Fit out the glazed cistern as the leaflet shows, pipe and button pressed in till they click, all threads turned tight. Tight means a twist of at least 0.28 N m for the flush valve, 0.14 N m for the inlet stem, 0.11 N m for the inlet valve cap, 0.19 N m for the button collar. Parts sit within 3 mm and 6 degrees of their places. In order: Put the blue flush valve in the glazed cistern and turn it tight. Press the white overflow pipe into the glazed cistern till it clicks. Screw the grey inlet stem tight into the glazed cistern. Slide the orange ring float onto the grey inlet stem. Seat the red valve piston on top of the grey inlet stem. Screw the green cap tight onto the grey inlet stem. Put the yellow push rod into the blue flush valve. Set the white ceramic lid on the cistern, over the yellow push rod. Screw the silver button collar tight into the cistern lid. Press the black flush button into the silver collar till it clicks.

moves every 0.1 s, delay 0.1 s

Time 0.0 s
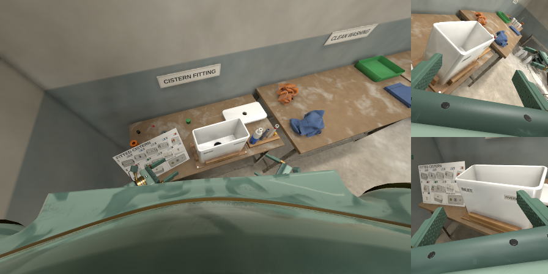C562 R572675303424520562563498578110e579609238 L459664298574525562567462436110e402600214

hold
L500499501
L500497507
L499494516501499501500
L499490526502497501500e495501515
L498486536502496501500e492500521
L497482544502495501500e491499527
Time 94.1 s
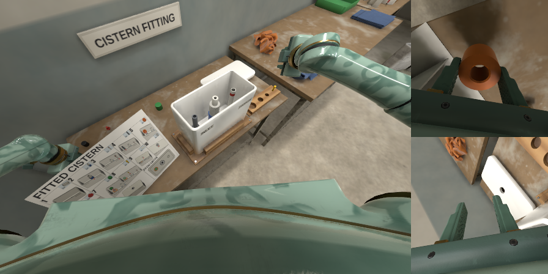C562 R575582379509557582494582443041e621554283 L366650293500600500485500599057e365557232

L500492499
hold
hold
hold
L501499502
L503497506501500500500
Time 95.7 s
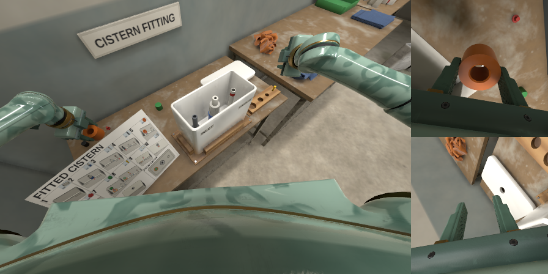C562 R575583379509557582494582443041e621554283 L383625326496598522501478598057e367558244

L534436551514516501500e505491530
L538428548515518501500e506487530
L541418545516521499500e506482530
L543411539517523498500e507478530
L545406531517524496500e507475527
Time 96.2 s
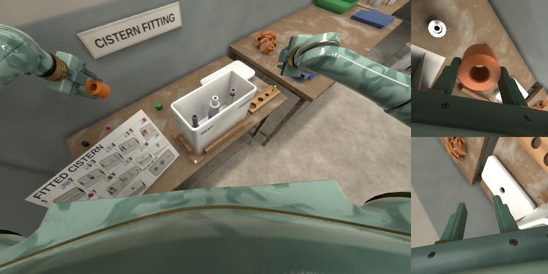C562 R575583379509557582494582443041e621554283 L402587352507589546531454583057e370553260

L546401521516525494500e508472526
L546402511515525493500e509470524
L546404501515525492500e509468520
L543409492513523492500e509468516
L539417485511520492500e509469513
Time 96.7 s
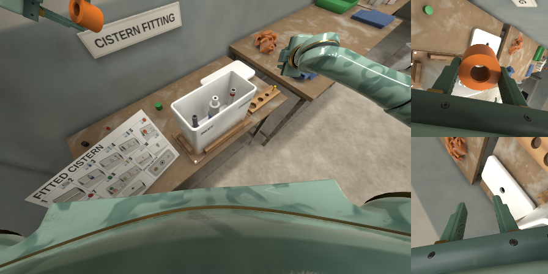C562 R575583379509557582494582443041e621554283 L427535359541571558555430546057e375537274

L535426481509517492500e510471512
L531436478507515492500e509474509
Re500499500 L527445477505513493500e508476505
L522456478504510495500e505480501
L517467482503507496500
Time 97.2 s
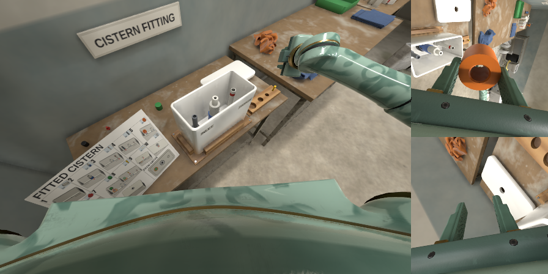C562 R574582379509557582494582443041e621554283 L444500349565556551554419520057e379522279

L511479488502505497500
L505490494
hold
L500499499
hold
hold
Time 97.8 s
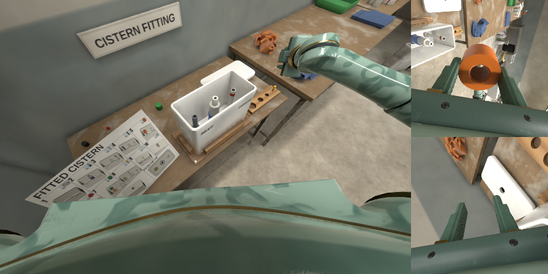C562 R575583379509557582494582443041e621554283 L448492344570553548553416515057e381517280

hold
hold
L500500499
hold
L500500499
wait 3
L503506502499501501500
L514526511497504504500e507505510
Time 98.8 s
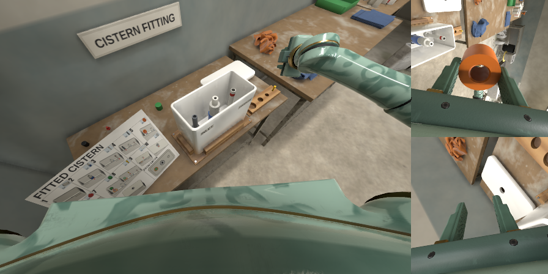C562 R575583379509557582494582443041e621554283 L448493344570553548553416515057e381517280

L529556522494510510500e515509518
L542585527491517516500e526515530
L549607522490523522500e535519535
L550620510491530528500e545520538
L547627495494537532500e551522535
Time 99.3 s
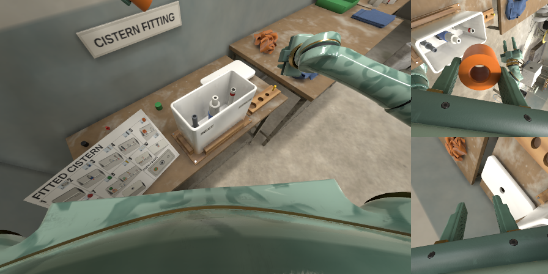C562 R575582379509557582494582443041e621554283 L468533354561577519577437506057e392523291

L543632482499543535500e556527531
L537629471505548535500e555530524
L527610466509546530500e543530514
L518581468510538521500e530527507
L511553476508526512500e518519503
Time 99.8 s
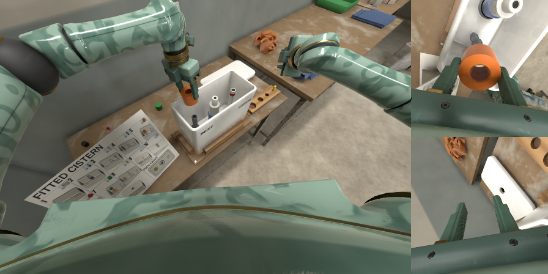C562 R574583379509557581494582443041e621554283 L487598342509599494577489437057e419538305

L506530485505516507500e508512500
L502512493502507503500
hold
hold
hold
L500499500
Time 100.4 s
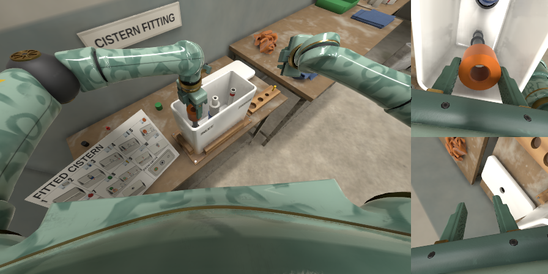C562 R575582379509557582494582443041e621554283 L489609337500600500562500422057e424544306

hold
L501498500
hold
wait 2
L499500500
L498502501
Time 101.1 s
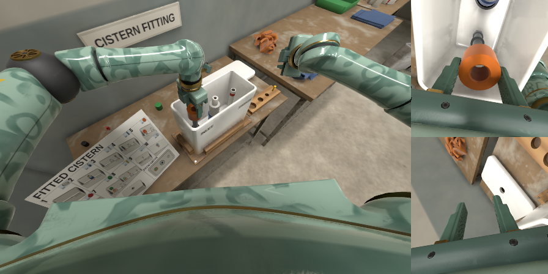C562 R575583379509557582494582443041e621554283 L489609337500600500563500422057e425544306

L498504502
L498504503
L499504502
L499504501
L500505500
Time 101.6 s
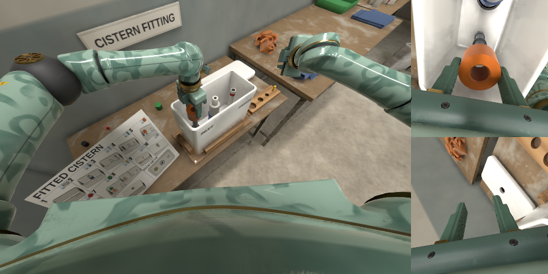C562 R575583379509557582494582443041e621554283 L489611338500600500563500422057e425545306

L500505499
L500505499
L500504500
L500504500
hold
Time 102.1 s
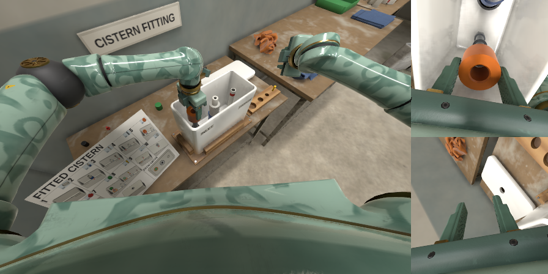C562 R575582379509557582494582443041e621554283 L489614338500600500563500422057e425547306

hold
hold
L499507500
L500515500
L500521499
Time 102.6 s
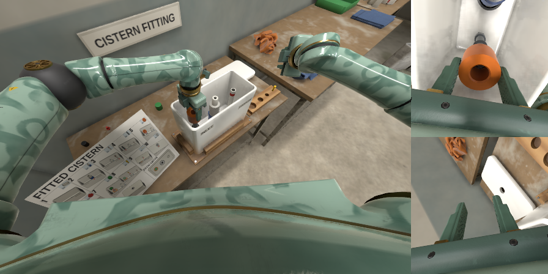C562 R574582379509557582494582443041e621554283 L489617338500600500563500422057e425548306

L500523499
L500524499
L500523500
L500520500
L500515499
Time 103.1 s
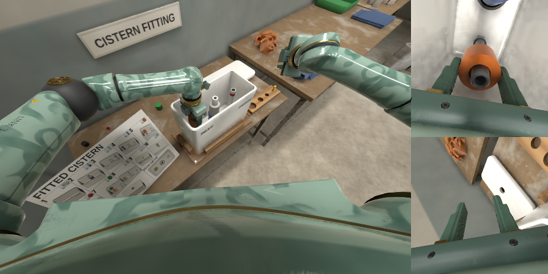C562 R574582379509557582494582443041e621554283 L489629338500600499563500422057e427556304

L500509499
L499505499
L500502500
hold
hold
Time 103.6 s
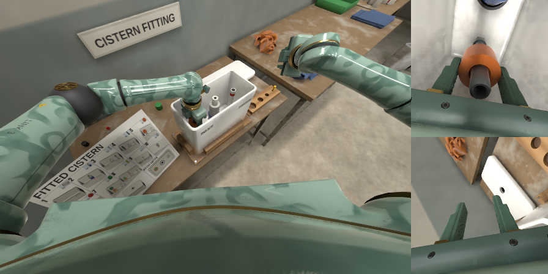C562 R575582379509557582494582443041e621554283 L489632338500600500563500422057e428559303

L499502500500500500511
L499501500
hold
hold
hold
hold
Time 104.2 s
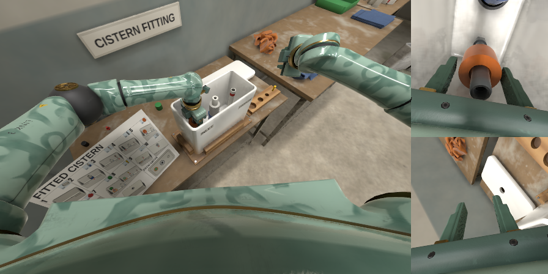C562 R574582379509557582494582443041e621554283 L489633338500600500563500422068e428559303

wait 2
R503494498500499497500 L500493499
R507488496499498494500 L500485499
R513480494498497490500 L500476499
R518473493498496487500 L500467499
R523465491498495486500 L500457500
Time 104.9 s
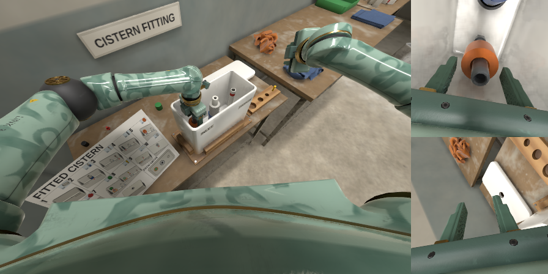C562 R579576377512558581505581442041e623551282 L488625338500600500563500422068e427556304

R527459489497495486500 L500449500501500500500e494466506
R529455488497495486500 L497446500502498500500e492462505
R530453488497495486500 L493447501503496501500
R529454488497496486500 L484450505505491502500
R529456489496496486500 L474453509509487503500
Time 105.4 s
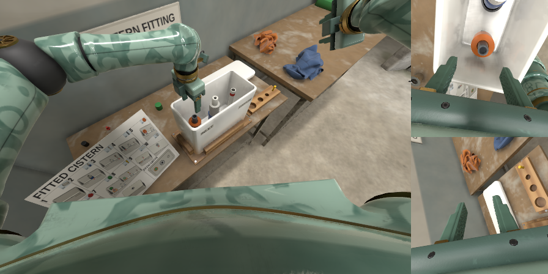C562 R593554372519558579532573439041e629541276 L486598339499600504566504425068e422539306

R525462490496496487500 L466458510511485502500
R520469492496496487500 L461462511511486502500
R515477494497496489500 L457466513512485502500
R509485496498497492500 L455470514512485501500
R505493498499499496500 L454472514512486500500
